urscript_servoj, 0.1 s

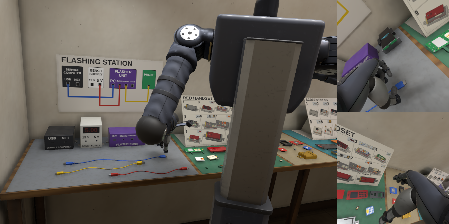R joints 70 44 -76 125 -137 89 -104, 492 -130 1116, 0 0 -100, 100 0 0, 96, tips 15 -12 123, 21 106 124, 4 106 125, -13 107 122, -28 104 102. L joints -40 12 4 122 -11 -53 41, 282 323 837, 0 0 -100, -87 -48 0, 15, tips 17 -26 106, 17 -69 108, 6 -43 74, -10 -40 66, -21 -39 60. Torso joints 851. Base. Camera -783 142 1341, 95 15 -27, 18 -98 8
servoj([1.2284, 0.7746, -1.3282, 2.1850, -2.3990, 1.5609, -1.8137]) # right
rq_move(0) # right
set_thumb([0.015, -0.012, 0.123]) # right
set_index([0.021, 0.106, 0.124]) # right
set_middle([0.004, 0.106, 0.125]) # right
set_ring([-0.013, 0.107, 0.122]) # right
set_little([-0.028, 0.104, 0.102]) # right
servoj([-0.6935, 0.2126, 0.0784, 2.1332, -0.1949, -0.9176, 0.7176]) # left
rq_move(214) # left
set_thumb([0.017, -0.026, 0.106]) # left
set_index([0.017, -0.069, 0.108]) # left
set_middle([0.006, -0.043, 0.074]) # left
set_ring([-0.010, -0.040, 0.066]) # left
set_little([-0.021, -0.039, 0.060]) # left
set_torso([0.851])
set_base([0.000, 0.000, 0.0000])

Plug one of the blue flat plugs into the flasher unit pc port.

servoj([-0.6964, 0.2108, 0.0809, 2.1085, -0.1976, -0.8900, 0.7213]) # left
rq_move(215) # left
set_thumb([0.017, -0.025, 0.106]) # left
set_index([0.017, -0.068, 0.108]) # left
set_middle([0.006, -0.044, 0.074]) # left
set_base([0.000, 0.000, -0.0002])
